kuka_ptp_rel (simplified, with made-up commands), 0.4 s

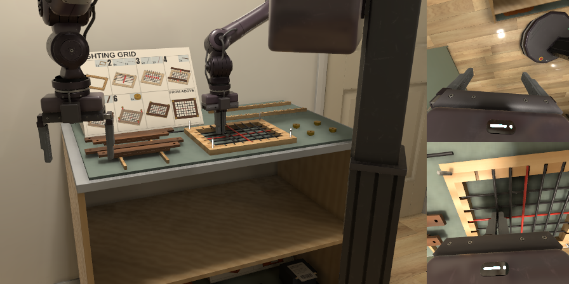R joints 61 63 -95 104 -62 -19 -6, 373 -286 41, -2 2 -100, -73 -68 0, 4. L joints 107 60 -128 103 -65 3 -111, 450 329 161, 0 0 -100, -88 -47 0, 110. Torso joints 830. Base. Camera -87 990 463, 34 -88 -32, -94 -35 0

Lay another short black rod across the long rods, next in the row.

R: PTP_REL {A1 -0.66, A2 -0.79, A3 -0.47, A4 -0.57, A5 1.00, A6 -1.91, A7 -0.02}
R: GRIP(18.8)
L: PTP_REL {A1 -0.01, A2 -0.03, A3 0.00, A4 -0.05, A5 0.01, A6 0.03, A7 -0.02}
